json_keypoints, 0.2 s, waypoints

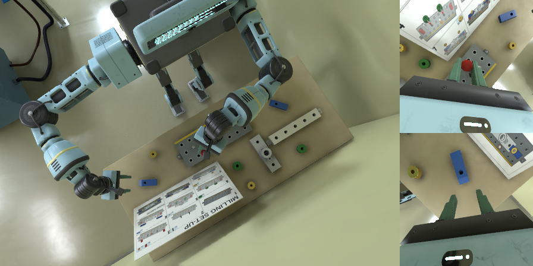R 443 -489 49, 23 35 -91, 84 -54 0, 46. L 504 -146 149, 22 -40 -89, -89 -46 -1, 23. Base. Camera 558 -179 1199, -12 6 -99, 52 86 -2
{"right": {"points": [416.2, -531.8, 157.8, 415.7, -471.4, 49.1, 470.8, -507.0, 48.9]}, "left": {"points": [476.9, -97.5, 255.9, 484.8, -155.8, 149.1, 522.6, -136.0, 149.6]}, "base": [0.0, 0.0, 0.000]}

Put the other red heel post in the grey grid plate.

{"left": {"points": [455.9, -130.9, 231.8, 467.2, -186.4, 125.6, 485.9, -179.1, 125.7]}, "base": [0.1, 0.1, 0.000]}
